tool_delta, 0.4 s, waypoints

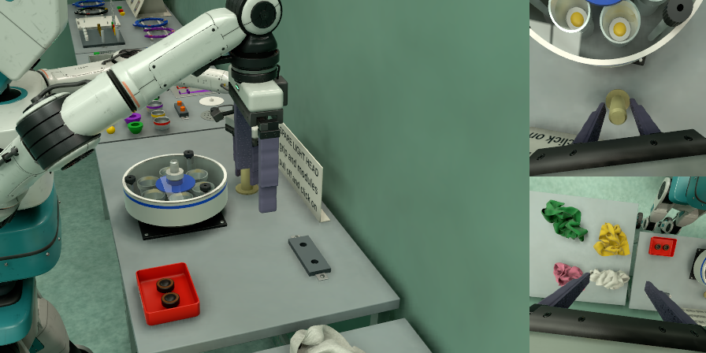R -14 463 855, 0 100 0, -27 0 96, 128. L -48 823 1553, 0 100 0, -62 0 79, 56. Camera 866, 0 47 88, 100 0 0

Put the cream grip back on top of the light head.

R501500500 L500500503499501501466
